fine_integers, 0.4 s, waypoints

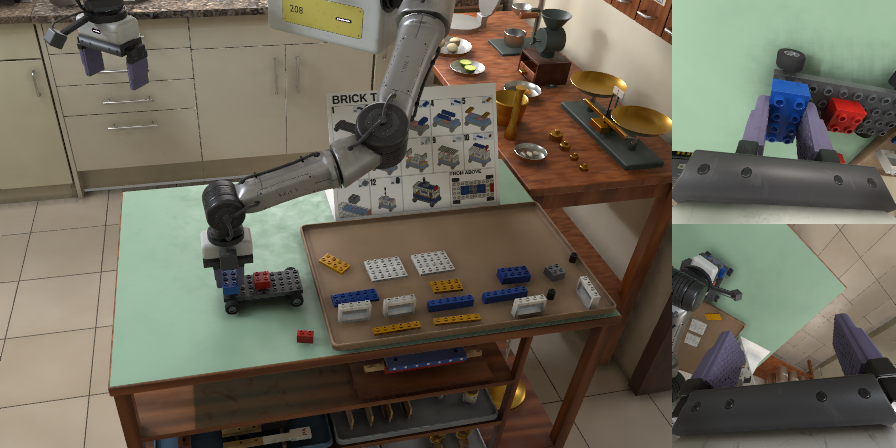R 593 -139 437, 0 0 -100, 0 -100 0, 94. L 606 87 62, 1 1 -100, -64 77 0, 30. Base. Camera 1385 711 958, -71 -36 -61, -47 88 4
59313,-13949,43720,31407,-5,7,9400,60630,8723,6194,-10708,29432,37,3033,0,0,0

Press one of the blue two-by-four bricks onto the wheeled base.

59309,-13952,43715,31410,-6,5,9400,60624,8748,5941,-10736,29464,69,0,-1,6,0
